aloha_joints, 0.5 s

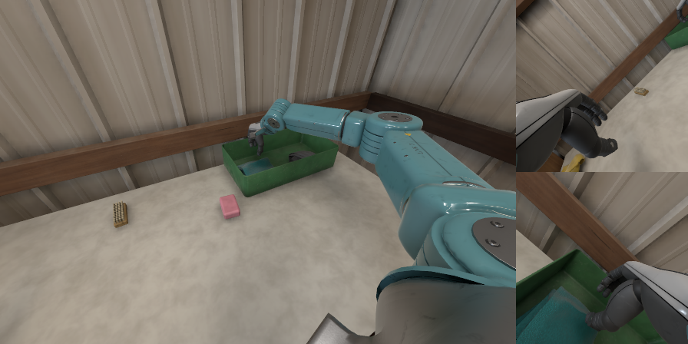R joints 91 62 -86 72 61 -46 38, 659 -497 108, 14 -4 -99, 95 -28 14, 42, tips 15 18 124, 21 75 125, 4 75 126. L joints 41 66 -27 133 43 -56 38, 519 243 177, 38 -14 -91, -86 31 -41, 38, tips 15 -21 125, 21 -73 125, 4 -73 125. Torso joints 241. Base. Head -42 38. Camera 160 -58 508, 59 -53 -61, -67 -74 0
[0.707, 1.156, -0.474, 2.319, 0.753, -0.981, 0.670, 0.39, 0.015, -0.021, 0.125, 0.021, -0.073, 0.125, 0.004, -0.073, 0.125, 1.597, 1.082, -1.509, 1.256, 1.063, -0.795, 0.670, 0.44, 0.015, 0.018, 0.124, 0.021, 0.075, 0.125, 0.004, 0.075, 0.126, 0.241, 0.000, 0.000, 0.000, -0.734, 0.662]

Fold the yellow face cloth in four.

[0.708, 1.156, -0.474, 2.319, 0.753, -0.981, 0.670, 0.39, 0.015, -0.020, 0.125, 0.021, -0.073, 0.125, 0.004, -0.073, 0.125, 1.638, 1.130, -1.482, 1.345, 1.067, -0.874, 0.674, 0.43, 0.015, 0.019, 0.124, 0.021, 0.075, 0.125, 0.004, 0.075, 0.126, 0.241, 0.000, 0.000, 0.000, -0.733, 0.662]
